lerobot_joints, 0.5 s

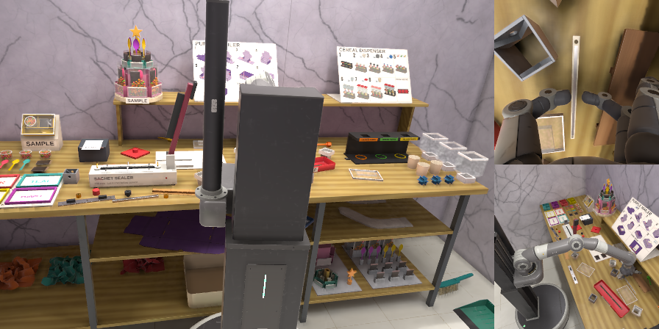R joints -1 72 -29 47 15 71 -53, 828 -125 24, 12 2 -99, 98 17 12, 17, tips 0 -21 158, 30 116 165, 0 19 160, -30 125 157. Torso joints 734. Base. Camera -1008 149 739, 91 -8 -40, -6 -100 7
{"j1.pos": -1.2, "j2.pos": 72.2, "j3.pos": -29.3, "j4.pos": 47.0, "j5.pos": 15.4, "j6.pos": 71.2, "j7.pos": -53.3, "grip.pos": 11, "thumb_x.pos": 0.0, "thumb_y.pos": -21.2, "thumb_z.pos": 158.2, "index_x.pos": 30.3, "index_y.pos": 115.8, "index_z.pos": 164.5, "middle_x.pos": 0.0, "middle_y.pos": 18.7, "middle_z.pos": 160.2, "ring_x.pos": -30.3, "ring_y.pos": 124.8, "ring_z.pos": 156.6, "t1.pos": 733.8, "forward.pos": 0.0, "left.pos": 0.0, "turn_left.pos": 0.0}

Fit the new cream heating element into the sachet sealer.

{"j1.pos": -1.2, "j2.pos": 73.8, "j3.pos": -29.2, "j4.pos": 46.1, "j5.pos": 15.2, "j6.pos": 70.7, "j7.pos": -53.1, "grip.pos": 11, "thumb_x.pos": 0.0, "thumb_y.pos": -20.7, "thumb_z.pos": 158.2, "index_x.pos": 30.3, "index_y.pos": 121.5, "index_z.pos": 159.3, "middle_x.pos": 0.0, "middle_y.pos": 18.5, "middle_z.pos": 160.1, "ring_x.pos": -30.3, "ring_y.pos": 124.8, "ring_z.pos": 156.8, "t1.pos": 733.8, "forward.pos": 0.0, "left.pos": 0.0, "turn_left.pos": 0.0}
